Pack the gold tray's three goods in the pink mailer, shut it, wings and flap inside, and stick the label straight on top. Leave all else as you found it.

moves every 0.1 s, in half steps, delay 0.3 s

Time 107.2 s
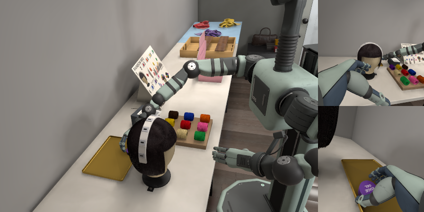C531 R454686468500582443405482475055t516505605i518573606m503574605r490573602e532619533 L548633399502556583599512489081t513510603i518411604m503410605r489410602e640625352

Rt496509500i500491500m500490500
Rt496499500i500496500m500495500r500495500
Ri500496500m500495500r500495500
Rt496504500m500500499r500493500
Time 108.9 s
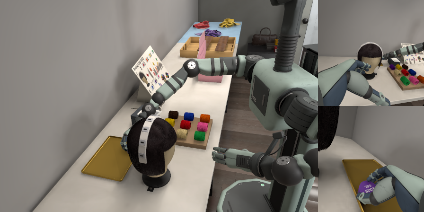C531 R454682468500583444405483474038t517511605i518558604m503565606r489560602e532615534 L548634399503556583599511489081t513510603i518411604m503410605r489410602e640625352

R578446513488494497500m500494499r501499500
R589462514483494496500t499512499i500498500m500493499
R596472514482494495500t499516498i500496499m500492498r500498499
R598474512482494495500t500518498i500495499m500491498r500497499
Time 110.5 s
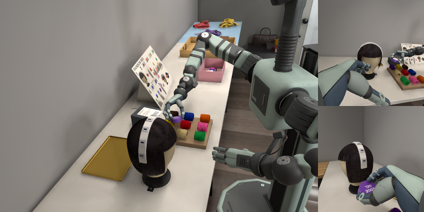C531 R507649474512560421406481470038t517510604i517558604m503565605r490561602e555596576 L548634399503556583599511489081t513510603i518411604m503410605r489410602e640625352

R501500503t499510499 B494489496
B491483494
Rt499509499 B488477492
B484472489
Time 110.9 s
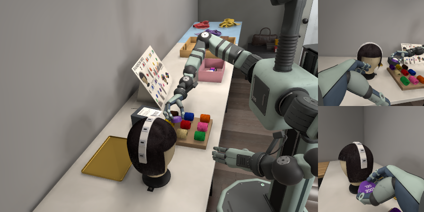C531 R507649476512560421406481471038t517510604i517558605m503565606r490561602e556597579 L548634400503556583599511489081t513510603i518411604m503410605r489410602e641625354

B481467487
Ri501500500 B479462485
Rt499508499 B477457484
Rm500494498 B474453482
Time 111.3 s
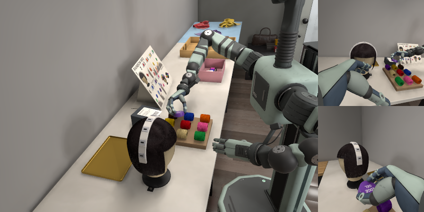C531 R512649490510560421406481473038t517510604i517558605m503565606r489561603e565597593 L551634413505556583598511486081t513510603i518411604m503410605r489410602e643625366

B472449481
Ri499500500 B470445480
Rt499510500 B468443478
Rm501493499 B466440477
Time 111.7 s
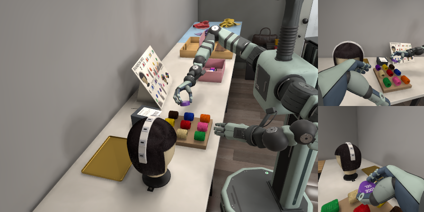C531 R521649512507560420405481477038t517510604i518558605m503565606r489561603e577597610 L556634434509556582598511482081t513510603i518411604m503410605r489410602e645625380

Ri500499500 B466438476
Rt499510499 B465437476
B465437476
B464436476
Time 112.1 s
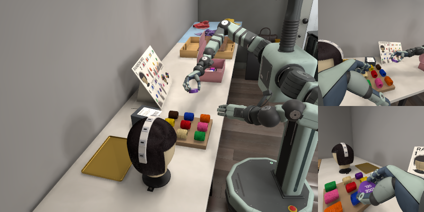C531 R538649549501560420403481484038t517510605i517558605m503565605r489561603e604597646 L568634468515556582596511475081t513510603i518411604m503410605r489410602e653625411

Rt499509499i500500499m500493498 B464436476
Rt499508499 B464437476
B466438476
Rt499510499i500499500 B467439477
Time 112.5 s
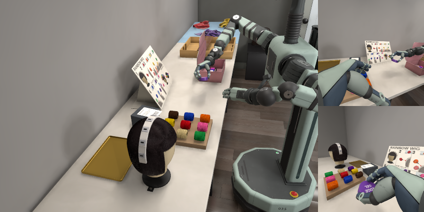C531 R555649579496560420402481491038t517511605i517558605m503565606r489561603e623597668 L579634496520556581594511469081t513510603i518411604m503410605r489410602e660625431

Rt499512499i500498500m501493498 B468442478
B469445479
Rt499513499i500497500m501492498r500498499 B471448480
B473452482
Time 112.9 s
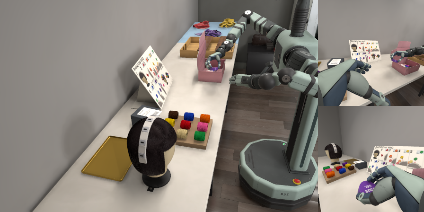C531 R576649612490560421402480498039t518510605i518558604m503565605r489561603e650597696 L594633528526556579592511462081t513510603i518411604m503410605r489410602e670625457

B476456483
Rt498511499i500498500r500499500 B478460485
Rt498510499i500499500 B481465487
B484470489
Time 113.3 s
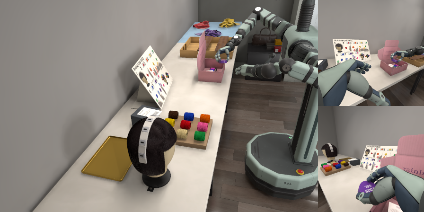C531 R598649641485560421402480504038t518511605i518557605m503565605r489561602e680597722 L611633556531556577589511456081t513510603i518411604m503410605r489410602e682625482

Rt498509499i500500499m500493499 B487476491
Rt498508499m500494499 B490481493
B493487495
Rt498509499i500499500m500493498 B496493497
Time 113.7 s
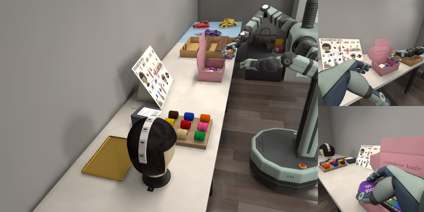C531 R611649657482560422402480508038t518510605i518557605m503565605r489561602e695597733 L621633572534556576587511453081t513510603i518411604m503410605r489410602e689625494

Rt499512499i500498500m500492498
Rt499513499i500497500
Rm501492498
Rt499511499i500498500
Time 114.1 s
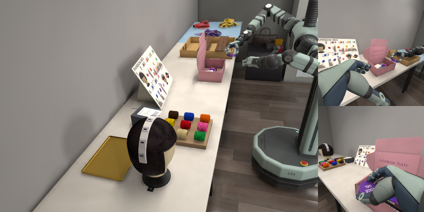C531 R616649663481560422402480509038t517510605i518558604m503565605r489561602e699597737 L624633577535556575587511452081t513510603i518411604m503410605r489410602e690625497

Rt498510499i499499500
Rt498509499
Rt498508499i499500500m500493498
hold
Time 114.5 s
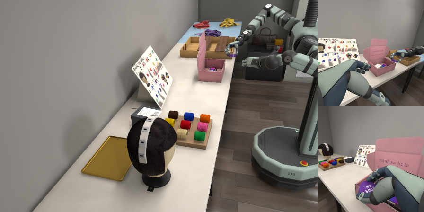C531 R615649662481560422402481509038t517511605i518557605m503565605r489561602e699597737 L624634576535556575587511452081t513510603i518411604m503410605r489410602e691625497

hold
R473502518502502501500r500499500
R445506535505506503500
R431508543507506504500
R431508543505506503500
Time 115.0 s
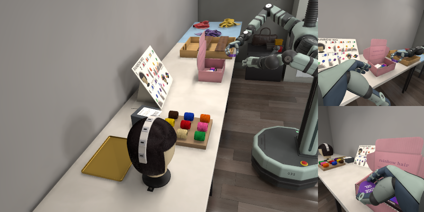C531 R615649662481560422402481509038t517510605i517557605m503565605r489561602e698597736 L624633576535556575587511452081t513510603i518411604m503410605r489410602e691625497

R432506541505506503500
R438506538507506504500
R462502525
R489500509502502501500
